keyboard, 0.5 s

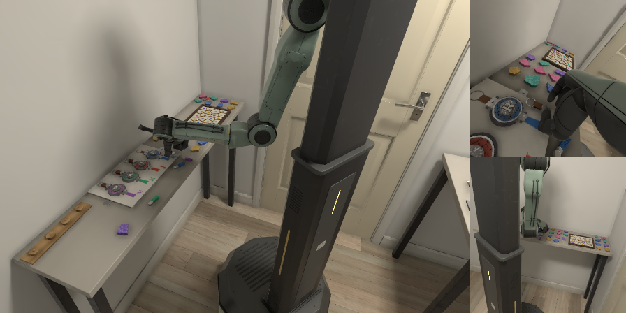R -245 762 1030, -19 97 13, 38 -5 93, 10, tips 22 35 129, 24 78 131, 8 52 90, -13 48 80. Base. Camera 787, 2 60 80, 100 -3 0

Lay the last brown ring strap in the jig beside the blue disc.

> a2 f16 w4
